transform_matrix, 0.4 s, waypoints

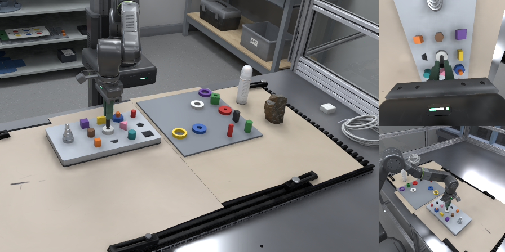R 614 -284 930, -1 1 -100, -100 0 1, 11. Base. Camera 1816 -757 1732, -70 47 -54, 49 86 10
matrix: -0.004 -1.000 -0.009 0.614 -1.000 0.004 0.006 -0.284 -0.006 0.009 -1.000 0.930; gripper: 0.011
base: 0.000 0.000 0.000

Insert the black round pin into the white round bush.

matrix: -0.004 -1.000 -0.009 0.615 -1.000 0.004 0.006 -0.283 -0.006 0.009 -1.000 0.921; gripper: 0.000
